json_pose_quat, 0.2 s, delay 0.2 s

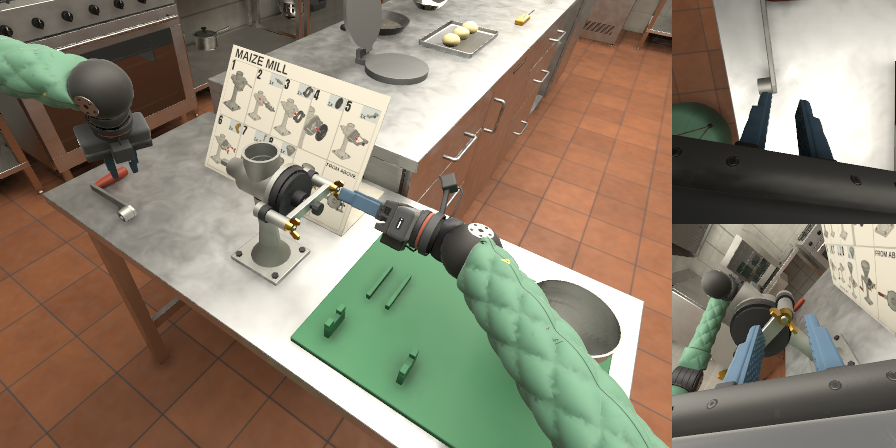R 746 -226 190, 9 100 0, 79 -7 -61, 42. L 642 226 134, 13 35 -93, 91 -41 -2, 26. Base. Camera 268 -444 620, 65 33 -69, 49 -87 4
{"right": {"position": [0.746, -0.226, 0.190], "rotation": [0.622, -0.646, -0.282, -0.340], "gripper": 0.042}, "left": {"position": [0.642, 0.226, 0.134], "rotation": [0.113, -0.826, -0.531, -0.153], "gripper": 0.026}, "base": [0.000, 0.000, 0.000]}

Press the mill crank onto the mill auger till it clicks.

{"left": {"position": [0.641, 0.273, 0.074], "rotation": [0.137, -0.736, -0.637, -0.186]}}
